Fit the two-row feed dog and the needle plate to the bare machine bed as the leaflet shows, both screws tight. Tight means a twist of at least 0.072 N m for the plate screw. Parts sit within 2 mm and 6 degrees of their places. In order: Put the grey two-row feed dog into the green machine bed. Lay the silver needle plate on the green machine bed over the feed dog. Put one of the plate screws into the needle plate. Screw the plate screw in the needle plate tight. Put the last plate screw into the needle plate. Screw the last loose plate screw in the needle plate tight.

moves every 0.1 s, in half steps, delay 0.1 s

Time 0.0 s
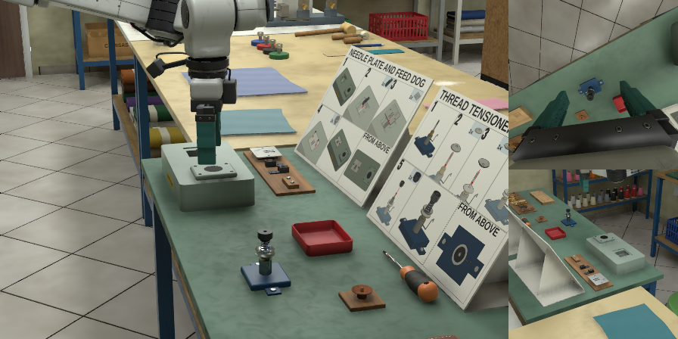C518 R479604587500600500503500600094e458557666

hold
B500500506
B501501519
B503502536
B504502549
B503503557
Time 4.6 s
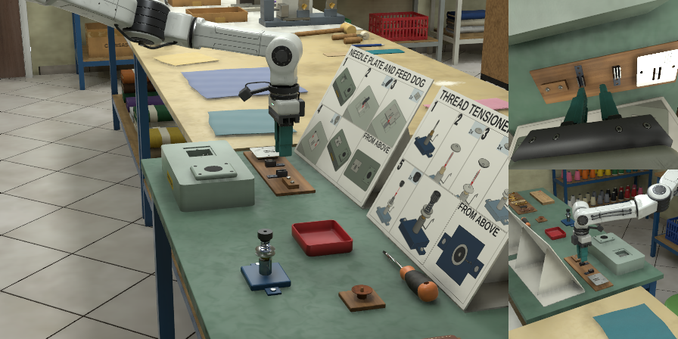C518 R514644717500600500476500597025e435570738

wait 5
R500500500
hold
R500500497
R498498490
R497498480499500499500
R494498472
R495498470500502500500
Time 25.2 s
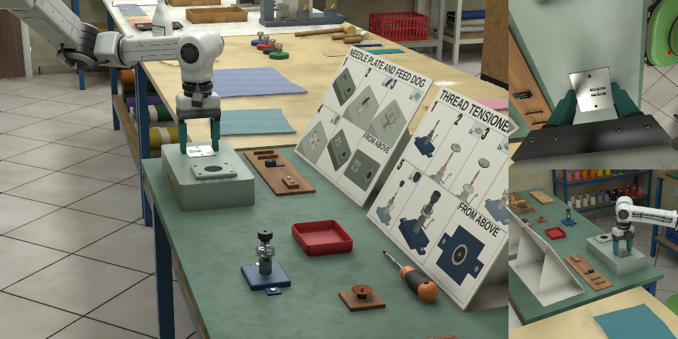C518 R465642717500600500403500475064e392587756

R500500500
hold
hold
hold
R500484500
R504468498500500500460
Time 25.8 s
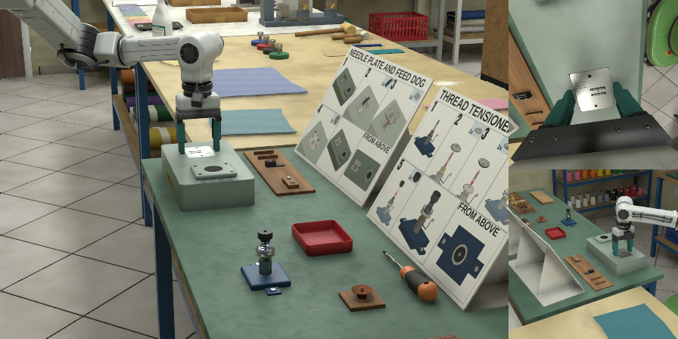C518 R465642717500600500403500475071e392587756

R524452489500500500460
R548448482500500500460
R573464473e583470482
R591486465500500500460e594474471
R599498462500500500460e597476459
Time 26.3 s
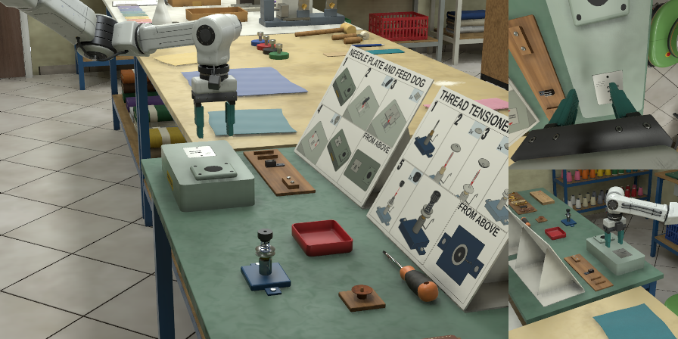C518 R477632713500600500403500475054e404582755

R601500461500502500468
R601500463
R599502462
R598512464
R591526465
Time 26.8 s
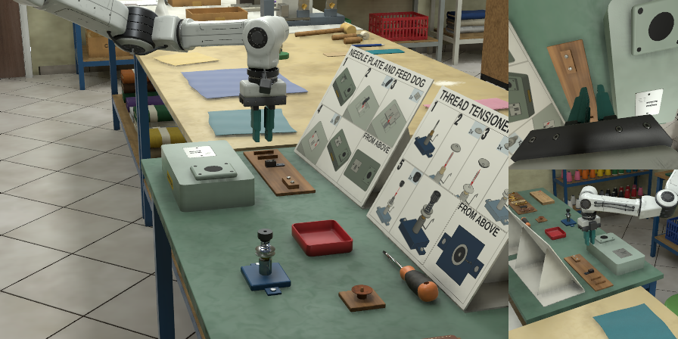C518 R504632703499600500403499476017e429576742

R564548476e547490442
R536562488
R516554498
R506536500
R500516503
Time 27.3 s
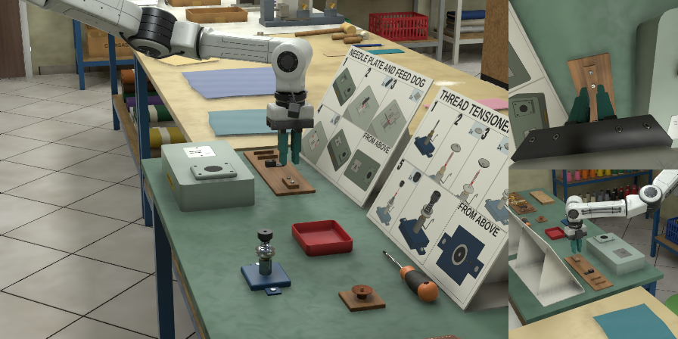C518 R516644698499600500403499476017e440574727

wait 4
R500500500
hold
hold
hold
R499506501
R497516503
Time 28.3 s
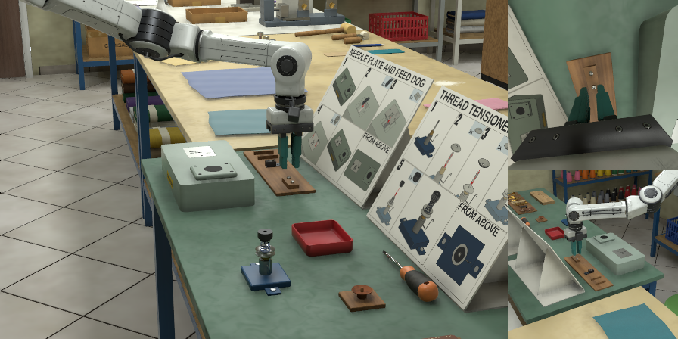C518 R517646699500600500403500476017e440575727

R497526503
R500528503
R501524501
R500516500
hold
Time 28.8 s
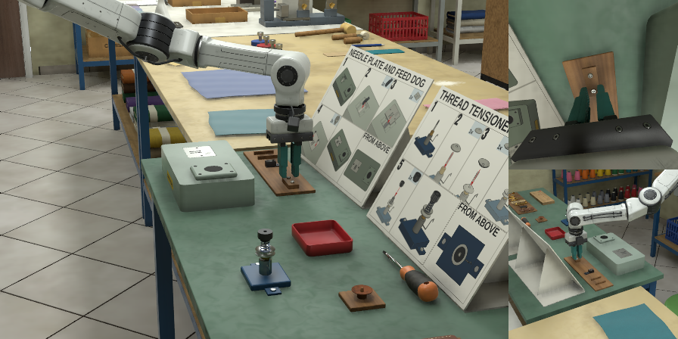C518 R516652699500600500403500476017e440578725

hold
hold
R500500500500500500483
hold
hold
hold
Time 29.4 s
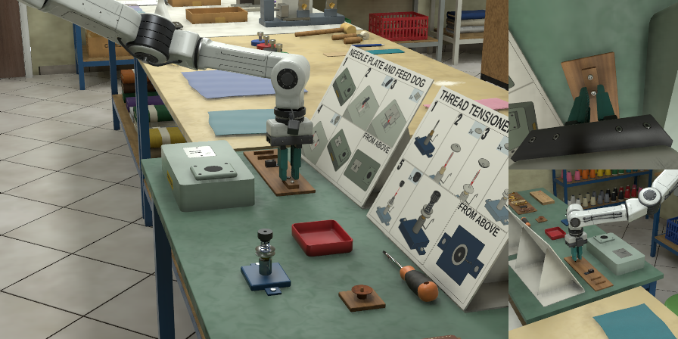C518 R516653699500600500403500476016e440578725

hold
hold
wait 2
R500484500
R497464500
R490436504500496500500e492480534
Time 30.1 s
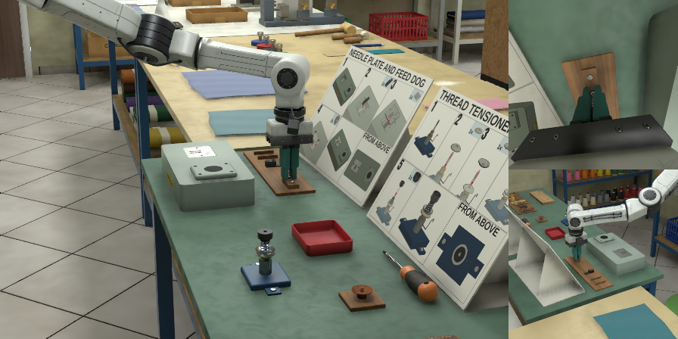C518 R516652699500600500403500476008e439578725

R479420510500494500500e483478547
R451430525500484500500e461492562
R423454537500476500500
R405478545499472501500
R399492548500470503500
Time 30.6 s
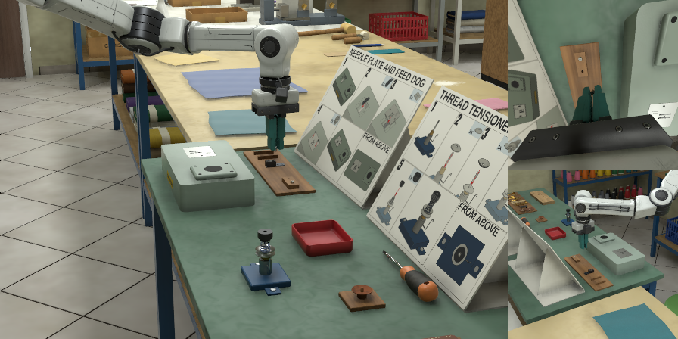C518 R506636704501600500406501465008e431576739

R398500549500468503500e408534553
R399502548500468503500e405530548
R399502548499468501500e402530539
R401502546500468503500
R409506543500472503500
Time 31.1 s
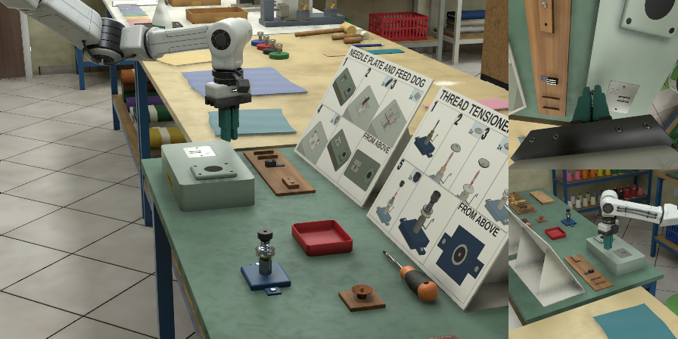C518 R480635717501600500420501440008e405585752

R425512536501476501500
R451518522500484500500
R476520511
R493514504
hold
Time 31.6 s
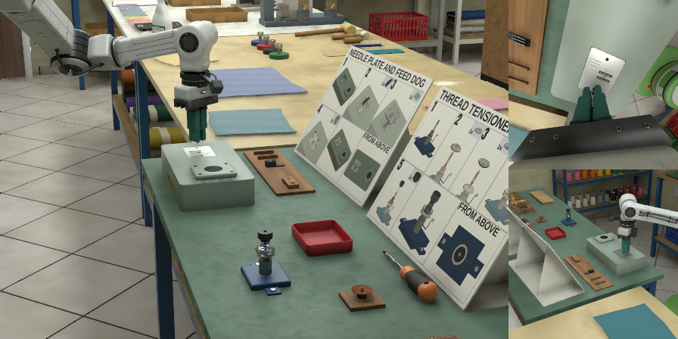C518 R464638725501600500432501427008e387591755

hold
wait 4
R499502499
R499506499
R499510499
R499512501e500498500
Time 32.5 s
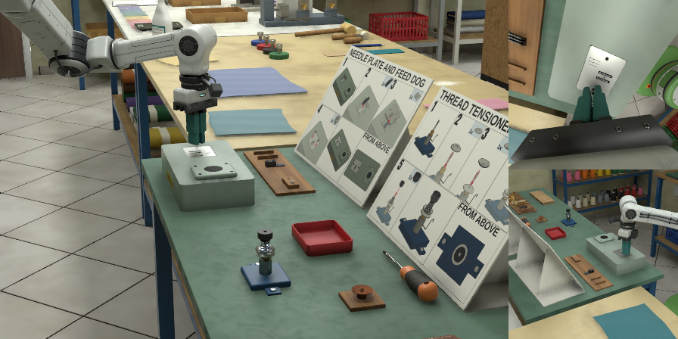C518 R463640725501600500431500427008e387592754

R499512501
R500508500500498500500
hold
R500500500
R500500500500502500500
hold
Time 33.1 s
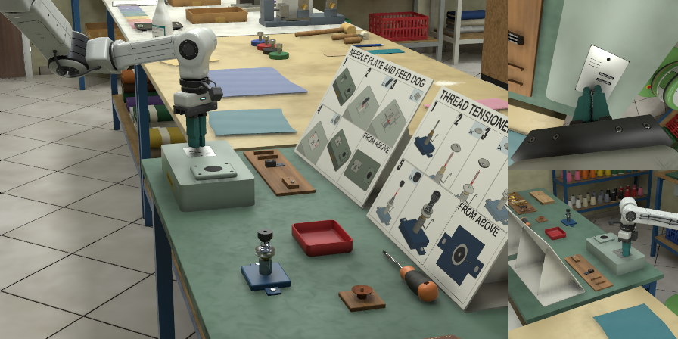C518 R463642725500600500432500427008e386592754

hold
hold
hold
R500498500500534500500
R500498500500574500500
R500496500500598500500e514454532
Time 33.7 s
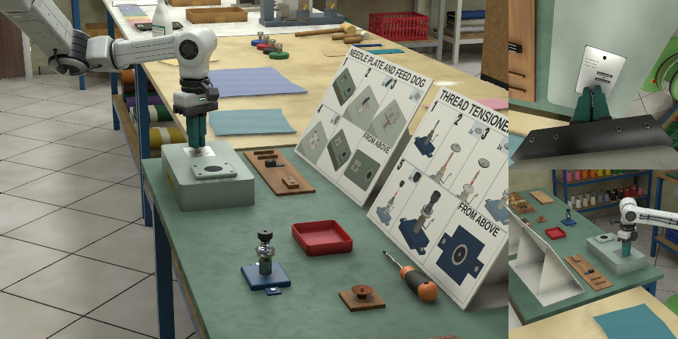C518 R463642725501600500420500440008e386591755

R500496500501610501500
R500496500501614501500
R500496500499616501500e516450526
R500496500499616501500
R499496501500616500500e518450522
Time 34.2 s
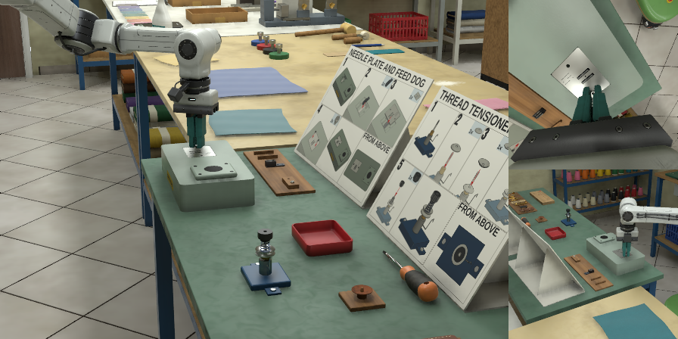C518 R463642725500600499408500538008e390579763

R499496501500616500500
R499496501500616500500
R499496501501616501500e516456515
R499496501501618501500
R499496501501618501500e520456511
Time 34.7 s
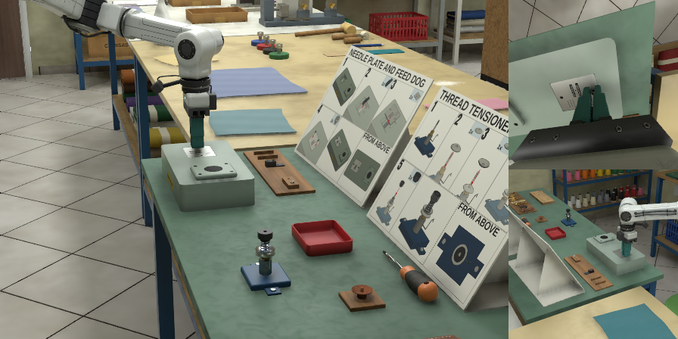C518 R463642725500600499490501600008e394568767

R499496501500616500500
R499496501500616500500e517460508
R499496501501616499500
R499496501503616500500
R500496503501616501500e517468502
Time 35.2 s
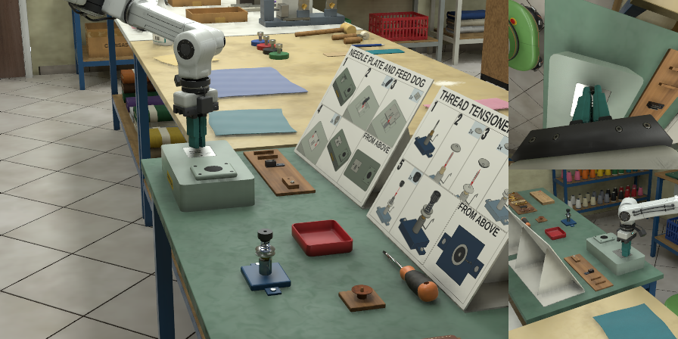C518 R463642724500600499583500555008e398558769

R500496503501616501500
R500496503500616500500e514466502
R500496503500616500500
R500496503500616500500
R500496503501616499500e514470500
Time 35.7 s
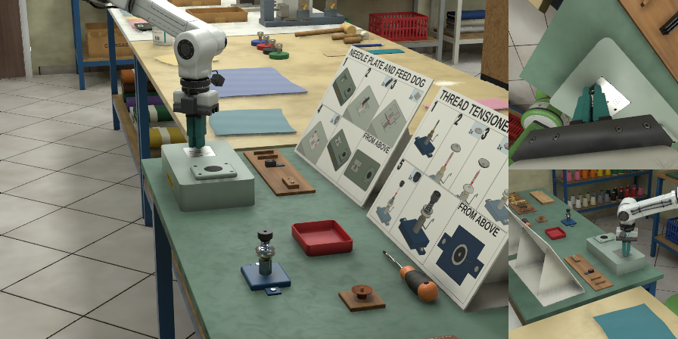C518 R463642724500600499588500452008e403550770

R500496503501616499500
R500496503500606500500
R500496503500588500514e493508502
R500498503500552500509
hold
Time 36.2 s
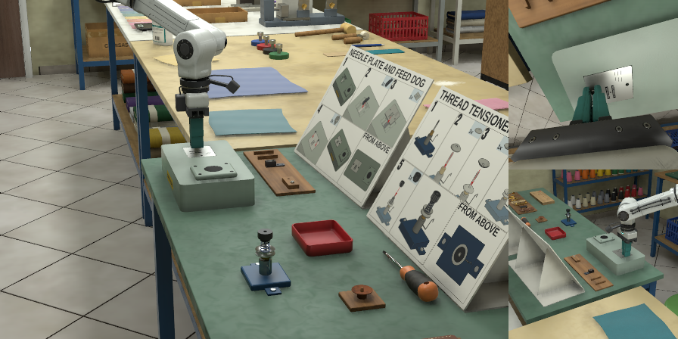C518 R463642725500600499515499401008e404546770

hold
hold
hold
hold
hold
R500498500500464500500
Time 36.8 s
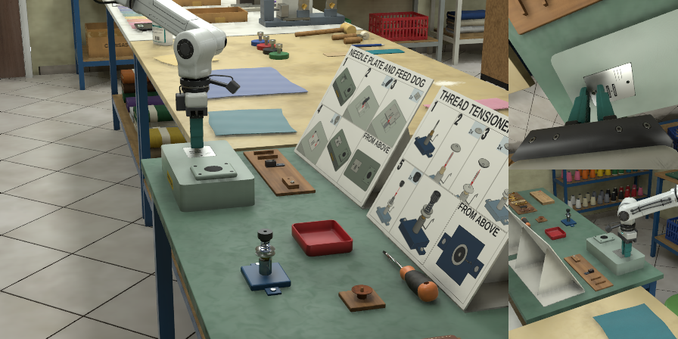C518 R463642725500600500512500401017e404547770

R500498500501424499500
R499500499501400499500
R500500497500388500500
R500500500500382500500
R500500500500380500500e489526497
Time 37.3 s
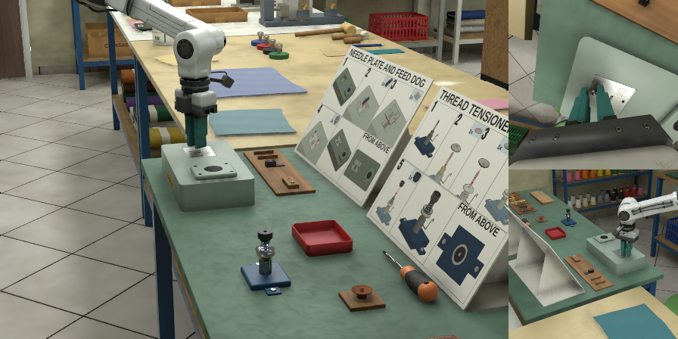C518 R463641725500600500579500439017e401552770

R500500500500380500500
R500498500500380500500
R499500499501380501500
R499500499503382500500e487532493
R500500500501382499500
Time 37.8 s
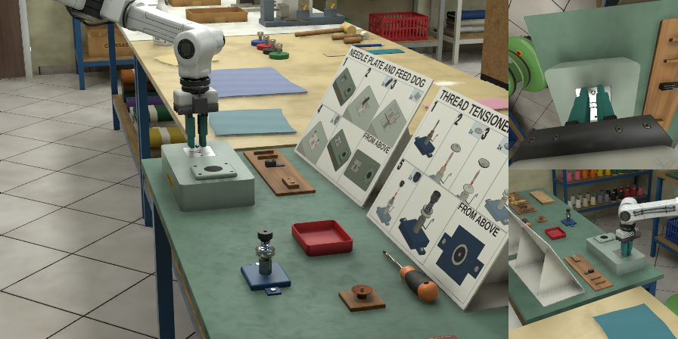C518 R463641725500600500590500544017e397561769

R500498500500380500500e486534492
R500500500500380500500
R500500500500382500500
R499500499500382500500
R500500497501380501500e487542482
